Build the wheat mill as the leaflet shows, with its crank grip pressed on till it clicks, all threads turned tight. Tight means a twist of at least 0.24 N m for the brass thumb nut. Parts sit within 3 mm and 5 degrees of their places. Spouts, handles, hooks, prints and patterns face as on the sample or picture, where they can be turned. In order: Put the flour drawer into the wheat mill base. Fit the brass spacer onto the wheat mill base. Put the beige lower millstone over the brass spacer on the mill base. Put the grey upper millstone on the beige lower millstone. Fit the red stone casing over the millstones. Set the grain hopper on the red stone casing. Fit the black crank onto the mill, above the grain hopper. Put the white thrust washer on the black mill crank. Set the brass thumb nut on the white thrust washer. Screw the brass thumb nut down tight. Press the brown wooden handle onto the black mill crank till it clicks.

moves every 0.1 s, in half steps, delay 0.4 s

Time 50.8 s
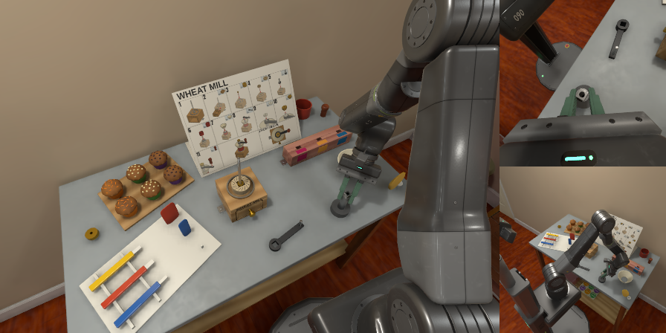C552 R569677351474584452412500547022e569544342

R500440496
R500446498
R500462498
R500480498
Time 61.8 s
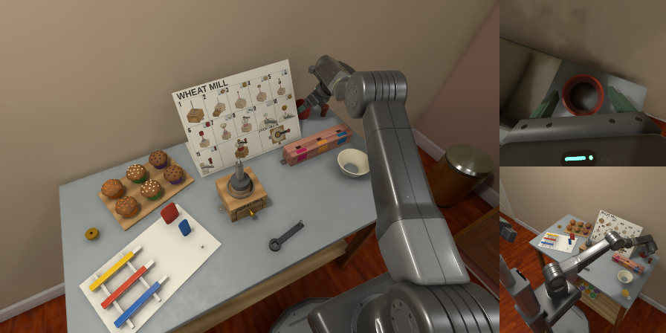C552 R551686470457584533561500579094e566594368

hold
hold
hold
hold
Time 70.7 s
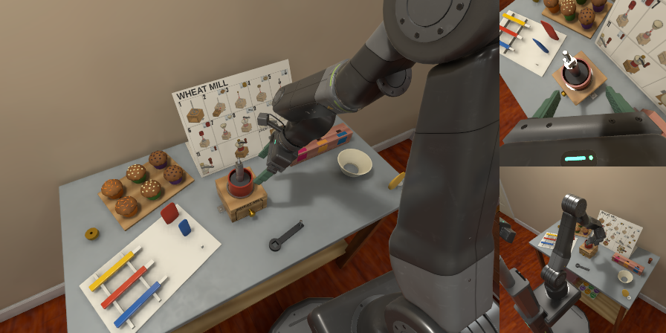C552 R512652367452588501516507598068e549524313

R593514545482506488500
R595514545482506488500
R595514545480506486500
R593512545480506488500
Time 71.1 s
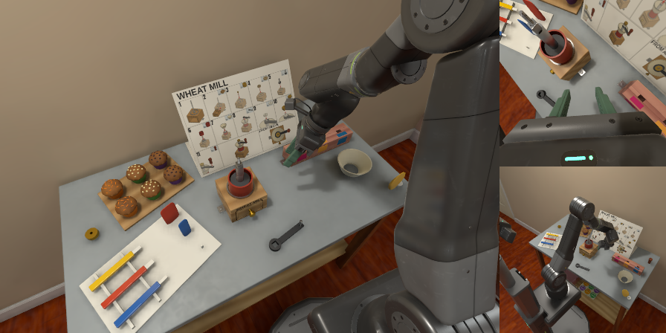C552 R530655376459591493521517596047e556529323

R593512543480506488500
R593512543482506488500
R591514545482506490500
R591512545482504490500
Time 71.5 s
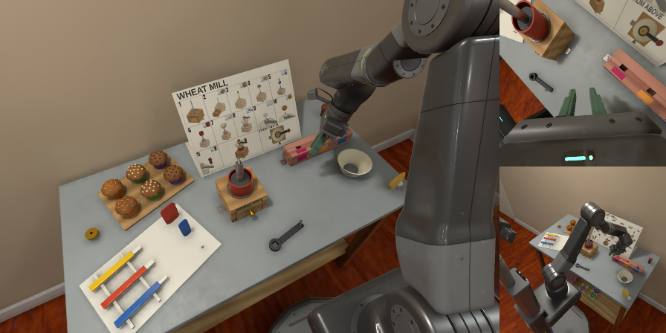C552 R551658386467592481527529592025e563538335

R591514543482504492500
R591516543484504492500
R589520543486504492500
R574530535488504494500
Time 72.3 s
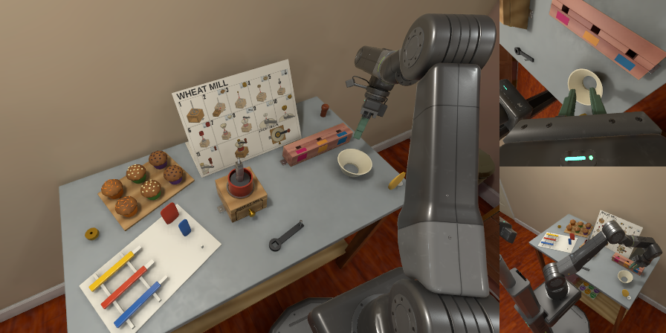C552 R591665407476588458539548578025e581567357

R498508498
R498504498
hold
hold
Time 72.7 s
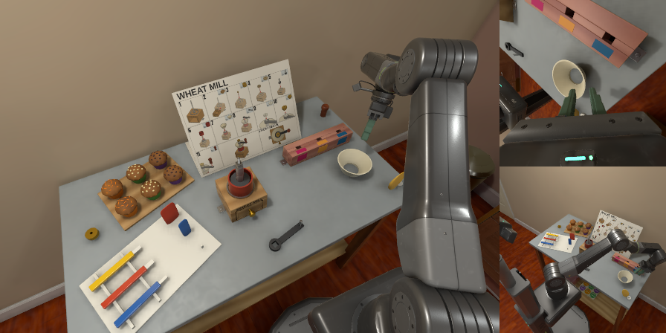C552 R597672410477587456540550577025e584574360

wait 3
R498498496
hold
R498498498
hold
R498498498
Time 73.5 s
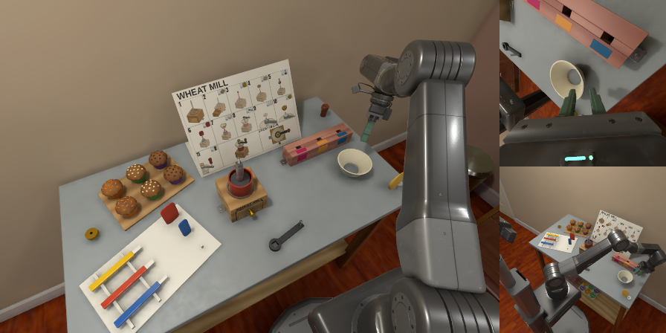C552 R597673410477587456540550577025e584574360

R496506494
R494518488
R490536480
R486552470
R484552470
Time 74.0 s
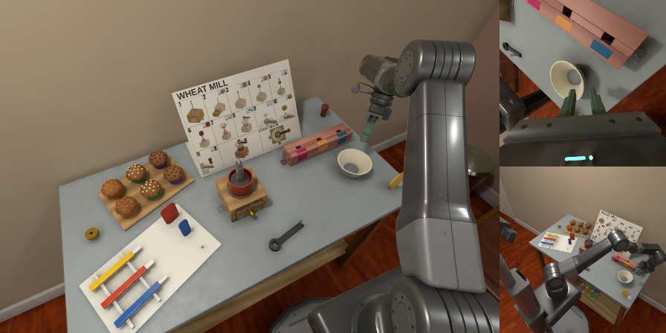C552 R596674409477587456540550577025e583574360

R488538478500502500500
R494520486
R498508492500500500500
R498500496
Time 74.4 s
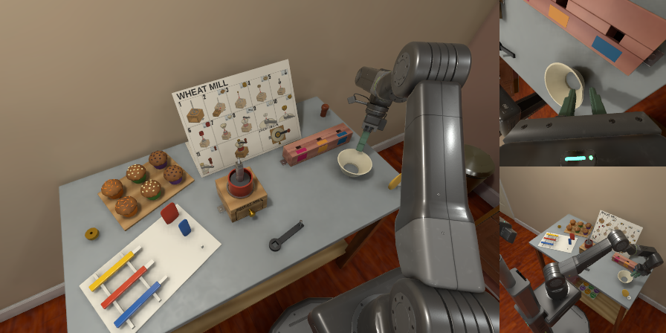C552 R593685404477587456540550577025e582576361

hold
R498496498500500500474
hold
hold
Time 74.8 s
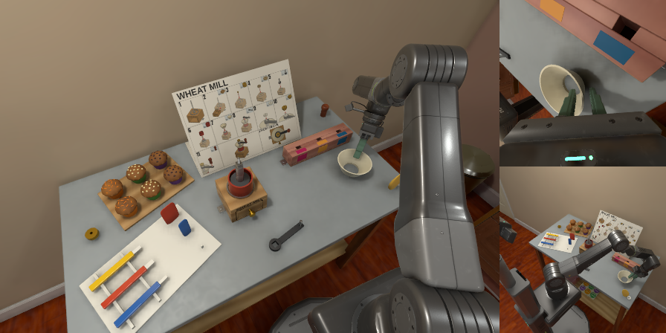C552 R593687403476587456540550577025e582576361

hold
hold
hold
R500492498
R500480498
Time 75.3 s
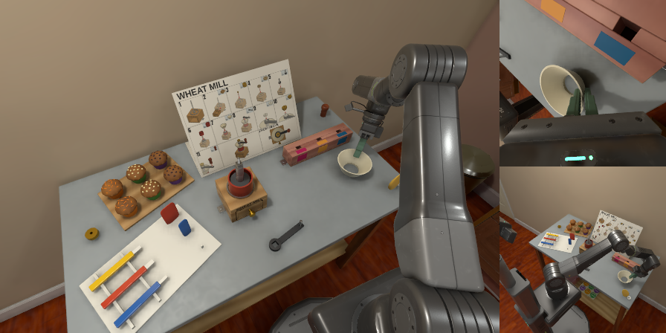C552 R593687403476586456540550576005e582576361

R500462498
R498444498
R498442498
R498454498
R500472496
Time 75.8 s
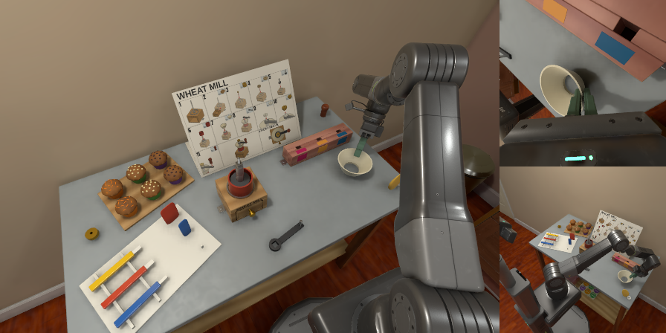C552 R593684403476587456540550577005e582573360

R500488498
hold
hold
hold
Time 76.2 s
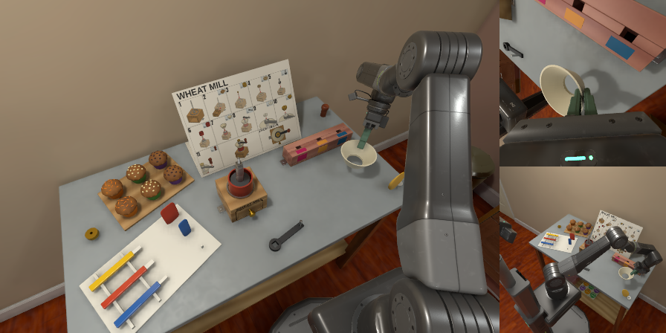C552 R593674403476587456540550577005e582568357

R488488494
R474476488
R450462483
R430452477
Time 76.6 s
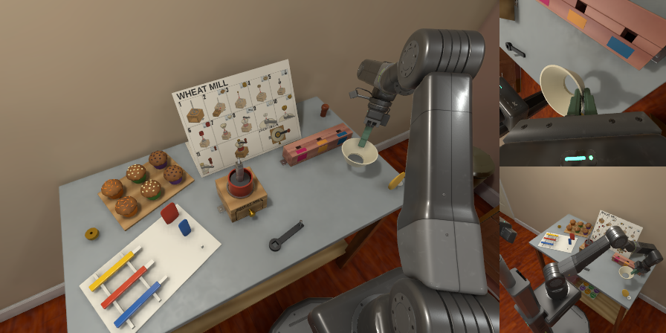C552 R593673403476587456540550577005e582568357

R418448471
R412446469
R410444469
R410444469
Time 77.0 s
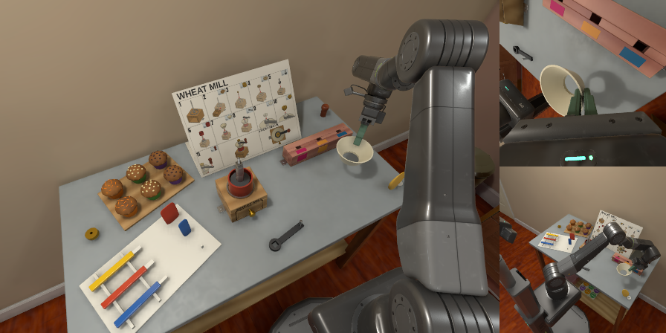C552 R583666400477587456540550577005e576560353

R410446469
R408446469
R410444469
R410444469
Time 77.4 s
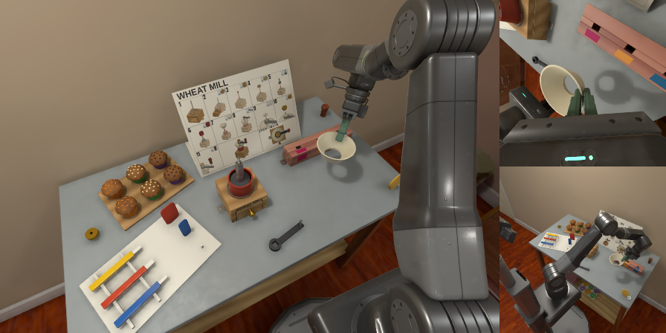C552 R561653393477587456541550577005e565548345

R410446471
R410446469498500502500
R410446469
R410446469
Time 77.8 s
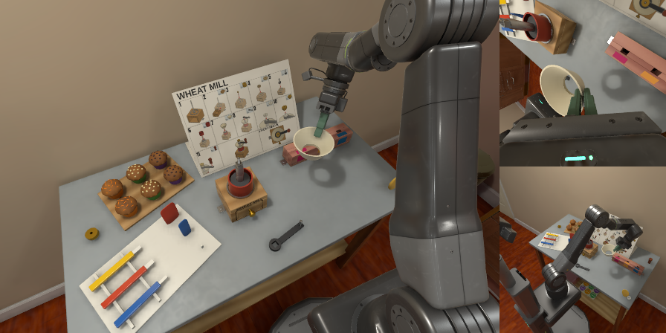C552 R543643387477587456541550577005e556539335

R412446471
R410448471
R408452469
R410464469
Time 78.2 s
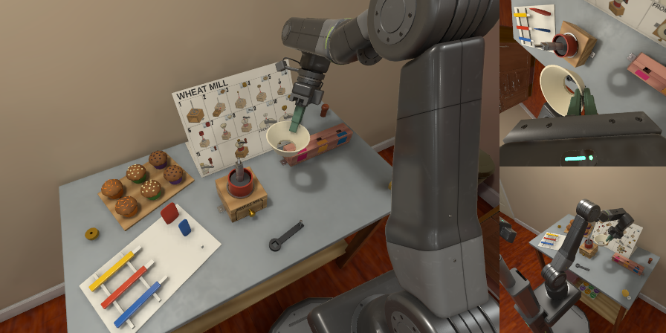C552 R523631381477586455540550576005e548533327

R422496473
R442528481
R470536488
R492530494
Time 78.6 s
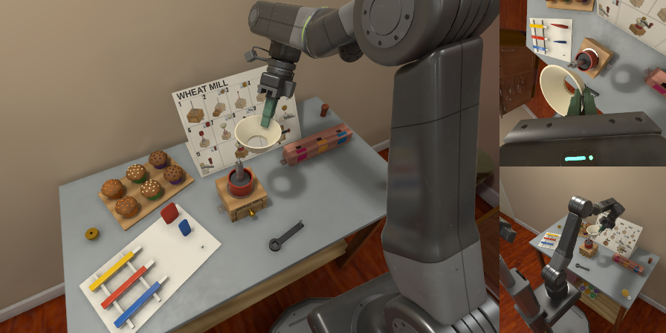C552 R501622374477586456540550576005e541530319

R502518498
R502510500
hold
R502500498
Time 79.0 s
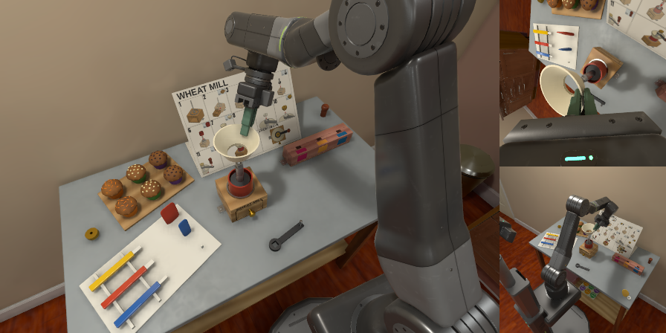C552 R495628372476586455540551576005e536533320

hold
hold
hold
R502498498
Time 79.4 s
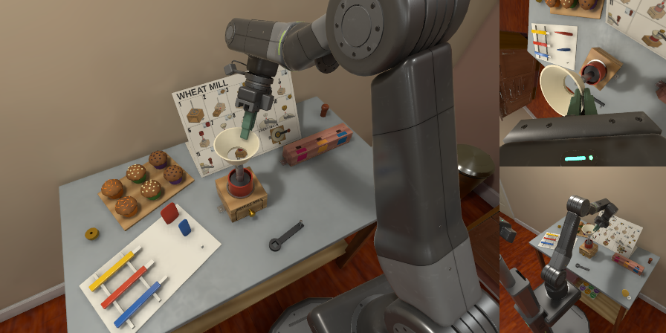C552 R495630372476586455540551576005e536533321

R504498498
hold
hold
R502498498
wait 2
R502512498
R502530498
R502552500
R502566500
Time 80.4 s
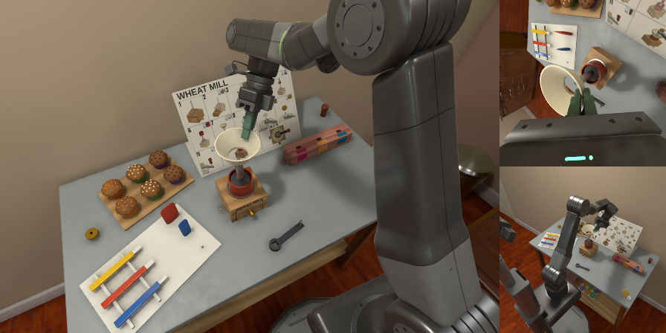C552 R495630372476586455540550576005e536533321

R502572498
R502570498
R502554498
R500536498
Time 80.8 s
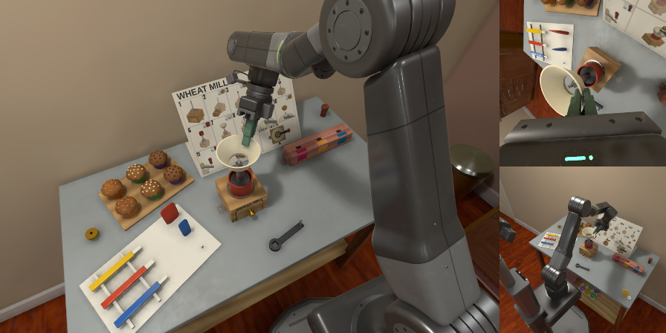C552 R495641372476586455540551576005e534537325

R500524498
R502518498500500500519
hold
hold
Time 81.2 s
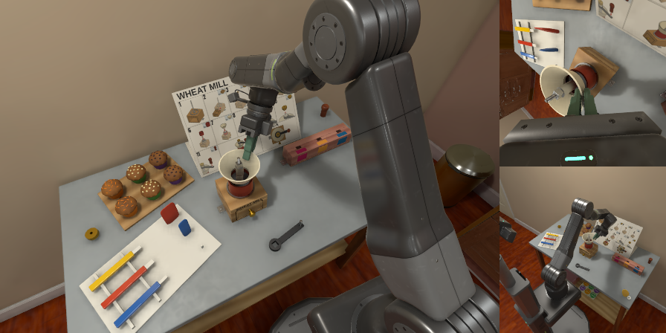C552 R495654372476586455540551576005e531542330

hold
hold
hold
R504486506
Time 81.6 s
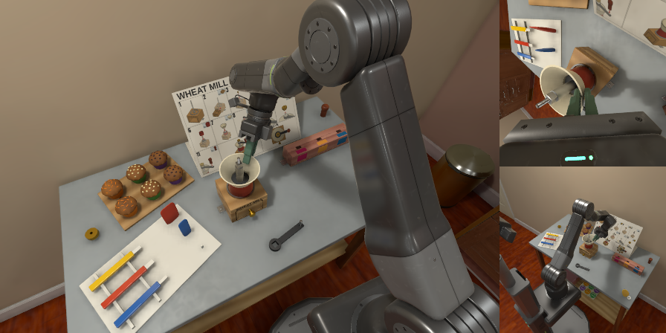C552 R495656372476586455540551576024e531543331

R510468514502500502500
R518444524506498502500
R528432520510494504532
R538454479516488508500
R545490431522484510500
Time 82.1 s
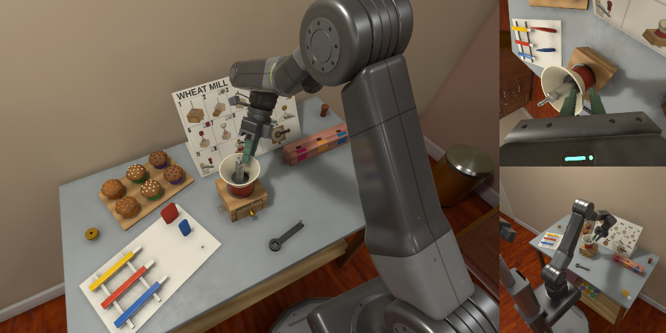C552 R497651374476586456540550577024e532542330

R541514407528480514500
R535528404532478518500
R529538408530478520500
R525544410530478520500
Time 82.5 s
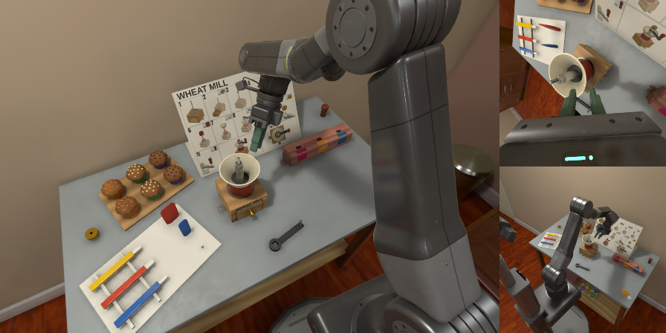C552 R504644369474590464531543585044e539532320

R521550410528478522500
R517554410526478524500
R513560416524480524500
R511564420522480524500
